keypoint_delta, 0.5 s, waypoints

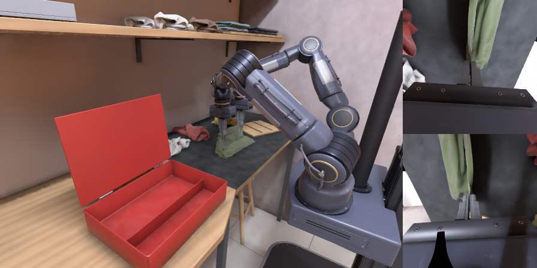R 203 369 1069, 7 100 -6, -76 9 64, 2. L 106 376 953, 7 100 -6, 77 -9 -64, 2. Base. Camera 471, 1 38 93, 100 -2 0

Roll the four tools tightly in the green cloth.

R543498465464503528471497523 L540498465472505525465496531 B500500500
